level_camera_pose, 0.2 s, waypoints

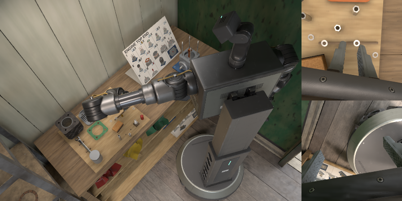R 584 1794 830, 0 100 0, -1 0 -100, 110. L -314 1393 807, -23 93 27, 83 4 56, 22. Base. Camera 2332, -8 85 52, 100 9 0
R646948458500600500499500400110 L421848452477593527583504556022 B500500500

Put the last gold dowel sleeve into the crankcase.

R646949458 L419852444473592529575501566022
